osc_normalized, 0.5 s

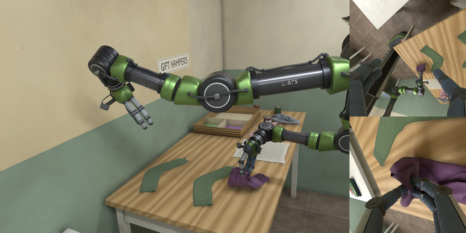R 494 -76 862, 20 56 -80, -26 -76 -59, 1, tips 0 -6 144, 12 12 146, -12 12 147. L 716 330 1217, -42 -21 -88, 76 -62 -21, 100, tips 0 59 145, 12 -58 147, -12 -58 147. Base. Camera 163 1040 1500, 49 -82 -29, -87 -49 -8

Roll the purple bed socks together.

[-0.052, -0.155, -0.114, 0.090, -0.030, -0.240, 1.00, 0.000, 0.000, 0.000, 0.000, 0.000, 0.000, 0.000, 0.000, 0.000, 0.000, 0.000, 0.000, 0.000, 0.000, 0.000, -0.59, 0.000, 0.000, 0.000, 0.000, 0.000, 0.000, 0.000, 0.000, 0.000, 0.000, 0.000, 0.000]
